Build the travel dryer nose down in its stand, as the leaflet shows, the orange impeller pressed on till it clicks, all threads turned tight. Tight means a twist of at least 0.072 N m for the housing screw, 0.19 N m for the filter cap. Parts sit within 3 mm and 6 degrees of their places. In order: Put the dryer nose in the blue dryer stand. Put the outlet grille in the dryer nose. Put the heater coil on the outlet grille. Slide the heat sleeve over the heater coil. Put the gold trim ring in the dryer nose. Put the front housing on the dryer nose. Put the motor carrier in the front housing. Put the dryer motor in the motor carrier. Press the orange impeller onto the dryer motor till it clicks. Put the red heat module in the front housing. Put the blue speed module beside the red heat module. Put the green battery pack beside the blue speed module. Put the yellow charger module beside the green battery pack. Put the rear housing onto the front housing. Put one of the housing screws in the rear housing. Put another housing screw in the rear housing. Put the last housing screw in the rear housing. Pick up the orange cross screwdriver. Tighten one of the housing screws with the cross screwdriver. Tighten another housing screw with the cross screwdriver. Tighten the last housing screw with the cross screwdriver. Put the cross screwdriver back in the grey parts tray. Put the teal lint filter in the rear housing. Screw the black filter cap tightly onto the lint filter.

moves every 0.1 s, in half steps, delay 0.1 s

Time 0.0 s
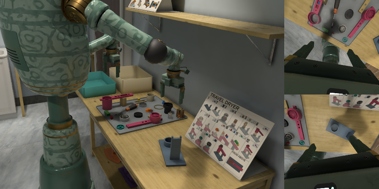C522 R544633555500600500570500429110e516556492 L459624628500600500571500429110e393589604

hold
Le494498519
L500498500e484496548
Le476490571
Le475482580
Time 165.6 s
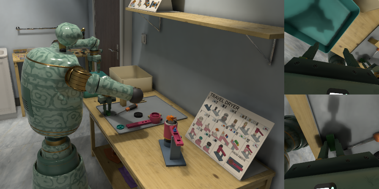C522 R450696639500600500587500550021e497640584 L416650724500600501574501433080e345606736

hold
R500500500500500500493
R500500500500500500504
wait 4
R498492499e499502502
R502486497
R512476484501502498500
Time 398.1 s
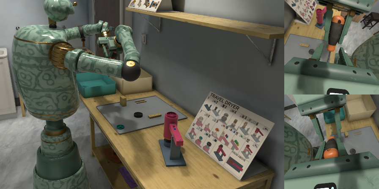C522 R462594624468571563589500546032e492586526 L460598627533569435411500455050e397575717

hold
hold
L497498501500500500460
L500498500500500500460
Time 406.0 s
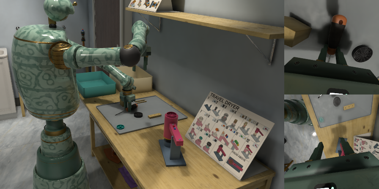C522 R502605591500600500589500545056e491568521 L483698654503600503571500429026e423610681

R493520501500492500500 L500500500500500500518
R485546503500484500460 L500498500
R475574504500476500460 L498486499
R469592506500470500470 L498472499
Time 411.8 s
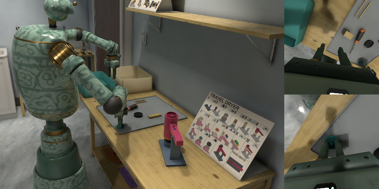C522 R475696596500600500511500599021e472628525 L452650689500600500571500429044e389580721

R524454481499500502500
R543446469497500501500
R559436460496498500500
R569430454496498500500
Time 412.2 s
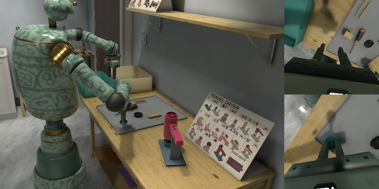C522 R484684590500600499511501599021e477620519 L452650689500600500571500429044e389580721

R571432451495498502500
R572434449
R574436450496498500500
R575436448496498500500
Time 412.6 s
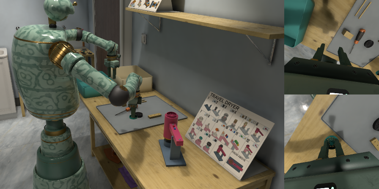C522 R497671581500600496510504599021e480612514 L452650689500600500571500429044e389580721

R575438448495498502500
R575438448495500502500
R577440449496500500500
R578442447494498499500
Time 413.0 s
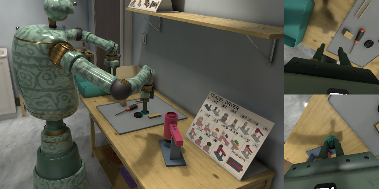C522 R513658570499600493509507599021e482602509 L452650689500600500571500429044e389580721

R579444446494498499500
R580448444496498500500
R581452445496498500500
R581462445494498499500
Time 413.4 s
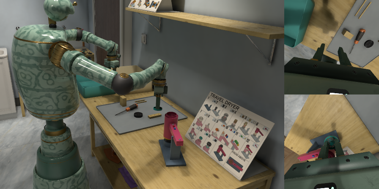C522 R532646557499599490507510599021e485595509 L452650689500600500571500429044e389580721

R578474447494498499500
R559500460
R537518475497500498500
R515520490
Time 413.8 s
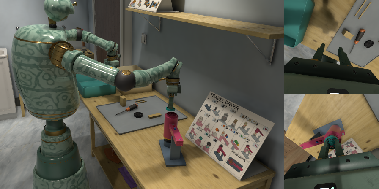C522 R544644549499599487506513599021e487593513 L452650689500600500571500429044e389580721

R504508497
hold
hold
hold
R497502501
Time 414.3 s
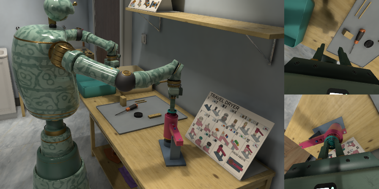C522 R545646548499599486506514599021e487594514 L452650689500600500571500429044e389580721

R497506501
R498510499
R498512499
R499510502
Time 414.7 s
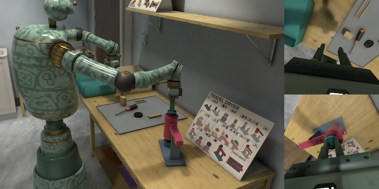C522 R545647548499599486506514599021e486595514 L452650689500600500571500429044e389580721

R499506506
R500502509
R501502507507500499500
R501502503514500499500
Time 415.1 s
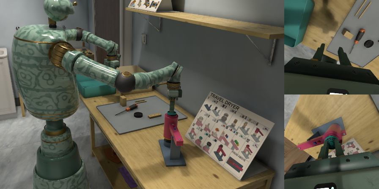C522 R545649549499599486506514599021e487596515 L452650689500600500571500429044e389580721

R498504499519500499500
R497504496519500499500
R499504497513500498500
R499504497
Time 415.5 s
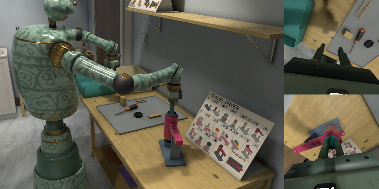C522 R545650550500600498507502600021e485597511 L452650689500600500571500429044e389580721

R499506497
R499512497
R499516497
hold
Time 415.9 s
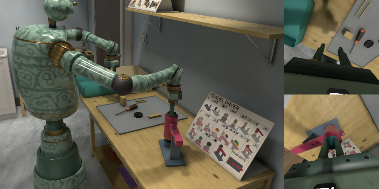C522 R545650549501600500506500600021e484597510 L452650689500600500571500429044e389580721

R498510499499500502500
hold
hold
R498510499
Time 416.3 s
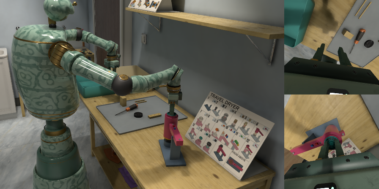C522 R545651549501600500507500600021e484598510 L452650689500600500571500429044e389580721

R498516499
R498518499
R499516497
hold
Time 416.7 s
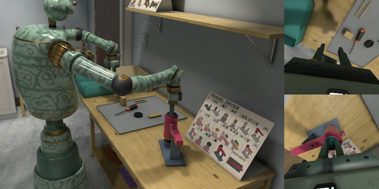C522 R545651549501600500507500600021e484598510 L452650689500600500571500429044e389580721

hold
R499508497
R499502497500500500492
hold
hold
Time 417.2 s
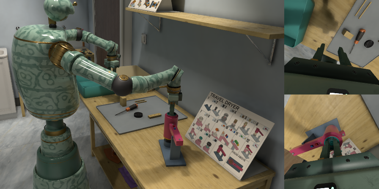C522 R545652549500600501507499600013e484598509 L453650689500600500571500429044e389580721

hold
R500496500
R500476500
R499454502500500500503
R490450513
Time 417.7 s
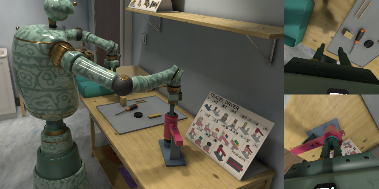C522 R545649549501600501506499600014e484596509 L453650689500600500571500429044e389580721

R483462530500498500540
R472486558499496502540
R461506581499496502527
R453524593500496500500
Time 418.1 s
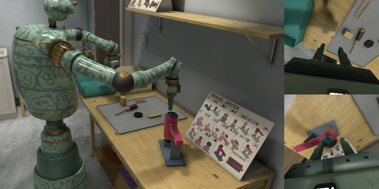C522 R541643558500600500505500600056e486595512 L452650689500600500571500429044e389580721

R453534593
R453542591500496500500
R454544589
R454546589502496501500
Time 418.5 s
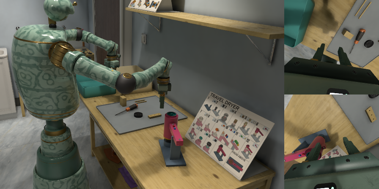C522 R531650577501600500502500600073e487600521 L452650689500600500571500429044e389580721

R454548589502496501500
R455550587500496500500
R456550586500496500500
R456552586
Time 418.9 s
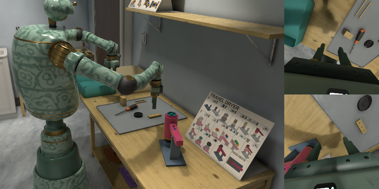C522 R523660593500600500500500600073e487605531 L452650689500600500571500429044e389580721

R457552584500498500500
R456554586501496498500
R457556584
R458558582503496499500
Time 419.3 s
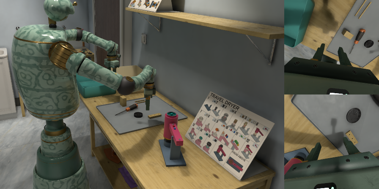C522 R514671611500600499498501600073e485612546 L452650689500600500571500429044e389580721

R459558580502496501500
R460558579500496500500
R463558573
R472550558501498498500
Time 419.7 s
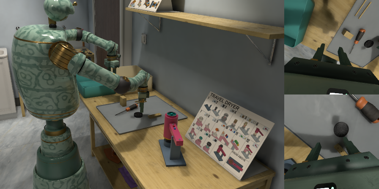C522 R506683628499600499495500600073e478616563 L452650689500600500571500429044e389580721

R482538536
R491520516
R498508503
hold
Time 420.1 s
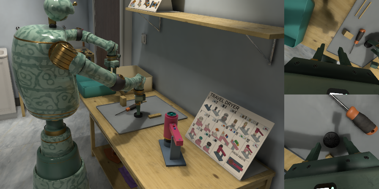C522 R501692637500600499494500600073e472618574 L452650689500600500571500429044e389580721

hold
R502510497
R502520497
R502524497
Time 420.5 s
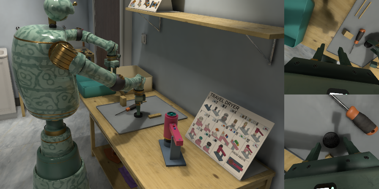C522 R502694637500600500494500600073e471618575 L452650689500600500571500429044e389580721

R501520498
R500512500
hold
hold
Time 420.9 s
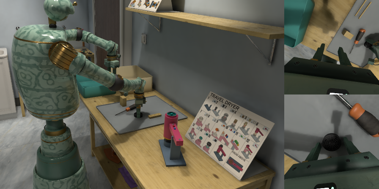C522 R502697637500600500494500600073e470619577 L452650689500600500571500429044e389580721

R500498500500500500480
hold
hold
hold
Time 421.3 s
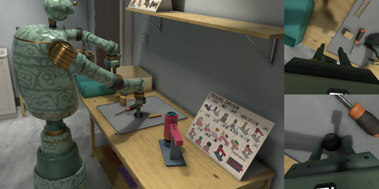C522 R502697637500600500494500600058e469619577 L452650689500600500571500429044e389580721

R500498500500500500492
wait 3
R503480490
R511458476
R521440454500498500500
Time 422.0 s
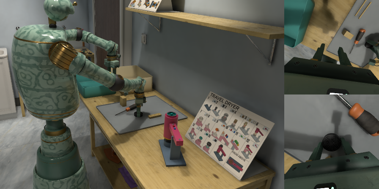C522 R503693635500600500494500600058e472619573 L452650689500600500571500429044e389580721

R529432436497498501500
R536430424
R540432421495498502500
R540436417
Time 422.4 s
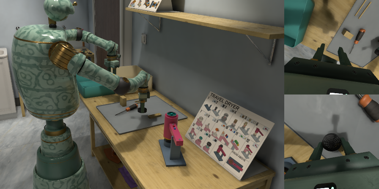C522 R509681623501600499493501600058e479617560 L452650689500600500571500429044e389580721

R541438415496498500500
R542440413496500500500
R542442413495500502500
R544444414495498502500
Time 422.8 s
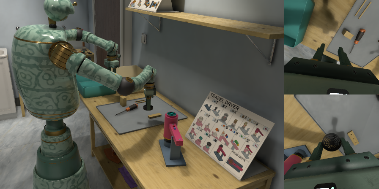C522 R517668605501600496492504600058e485612544 L452650689500600500571500429044e389580721

R543444412
R544446410496498500500
R544448410
R544450410496498500500
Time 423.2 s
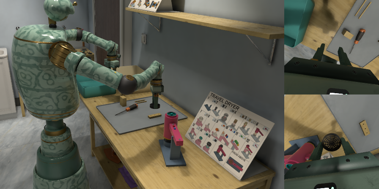C522 R527657587501600493491507599058e487605531 L452650689500600500571500429044e389580721

R544452410496498500500
R544456410496498500500
R545458408496500500500
R546464406496500500500
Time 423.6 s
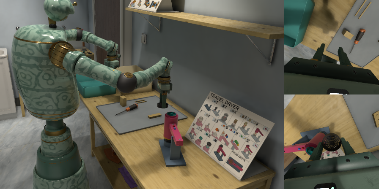C522 R536647568501600491489509599058e488598521 L452650689500600500571500429044e389580721

R543474412496498500500
R534492432
R521510454
R510512478498500499500
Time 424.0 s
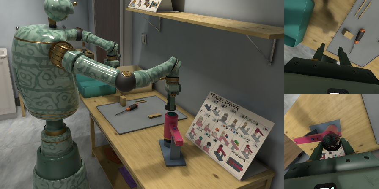C522 R544643552501599489488511599058e487595514 L452650689500600500571500429044e389580721

R502504492
hold
hold
R500500500
R500504500
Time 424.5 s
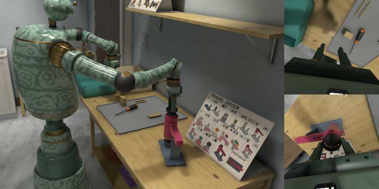C522 R545644550501599488488512599058e486595514 L452650689500600500571500429044e389580721

R500508500
R498512499
R498512499
R498510499
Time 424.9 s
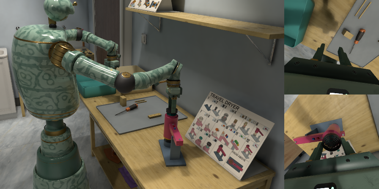C522 R545646550501599488489512599058e486596514 L452650689500600500571500429044e389580721

R500506496
R500502491
R500500491504500500500
R500502496511500501500
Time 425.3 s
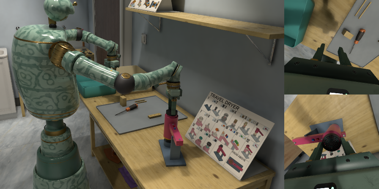C522 R545648549501599488488512599058e486597514 L452650689500600500571500429044e389580721

R499502497515500502500
R498504499515500502500
R499502502512500500500
R499504502
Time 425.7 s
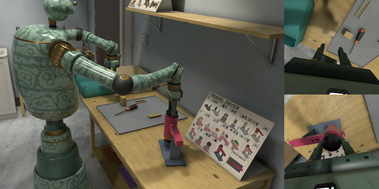C522 R545649549500600499488501599058e484598510 L452650689500600500571500429044e389580721

R499502502502500501500
hold
hold
R497500501500548500500
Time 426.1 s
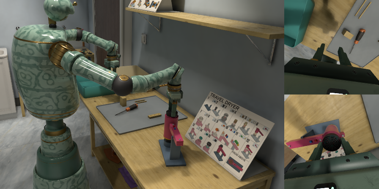C522 R545649549500600500488500599058e484598510 L452650689500600500571500429044e389580721

R497500501500598500500
R498500499500620500500
R500500500500620500500
R498500499500622500500
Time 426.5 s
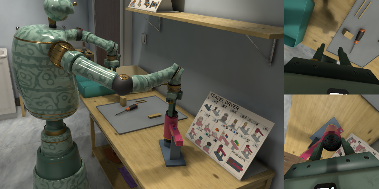C522 R545649549500600500551500586058e484596510 L452650689500600500571500429044e389580721

R498500499500622500500
R498500499500620500500
R498500499500620500500
R497500501502622501500
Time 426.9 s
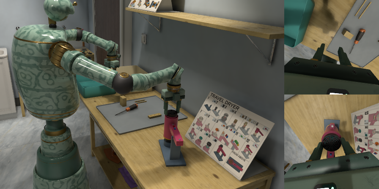C522 R545649549501600500599499516058e485594509 L452650689500600500571500429044e389580721

R497500501501622503500
R499500502499620502500
R499500502500620500500
R497500501500622500500
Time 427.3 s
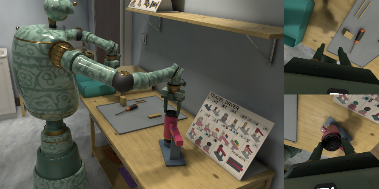C522 R545649549500600499575499434058e485593509 L452650689500600500571500429044e389580721

R498500499502620501500e502484497
R498500499502620501500
R499500502500622500500
R499500502500622500500
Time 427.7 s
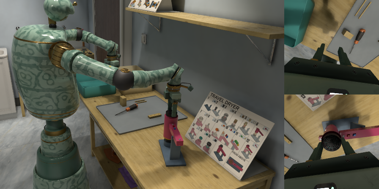C522 R545649549500600500509500400058e485590508 L452650689500600500571500429044e389580721

R499500502500620500500
R498500499502622501500
R500500500500622500500
R500500500500622500500
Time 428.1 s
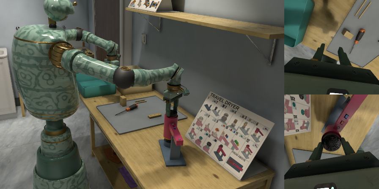C522 R545649549500600500429500429058e486588508 L452650689500600500571500429044e389580721

R499500502500614500517
R498500499500572500500
R498498499500528500500
hold
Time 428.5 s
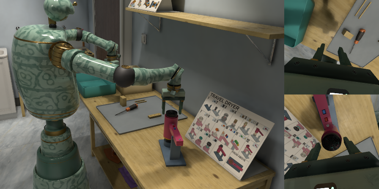C522 R545650549500600500400500496075e486587509 L452650689500600500571500429044e389580721

R500498500500492500500
R500500500500454500500
R500500500500412500500
R498500499501390498500
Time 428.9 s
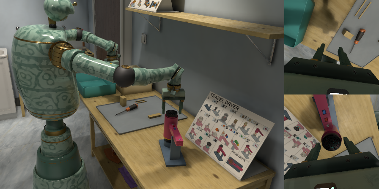C522 R545650549500600500403500477075e486588509 L452650689500600500571500429044e389580721

R498498499501384498500
R498500499500384500500
R499500502500386500500
R500500500500386500500
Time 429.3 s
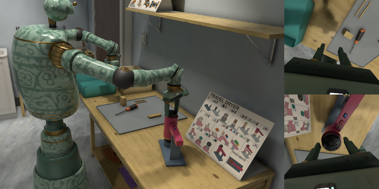C522 R545650549500600500451500413075e485590508 L452650689500600500571500429044e389580721

R499498497498384499500e500502500
R498498499498386499500
R498498499500386500500
R498500499500386500500
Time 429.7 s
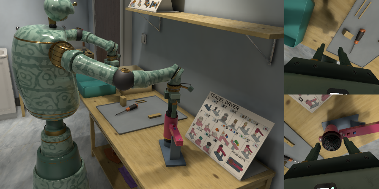C522 R545650549500600500531500405075e485591508 L452650689500600500571500429044e389580721

R499500497500386500500
R500498500500386500500
R500500500500384500500
R500500500500384500500
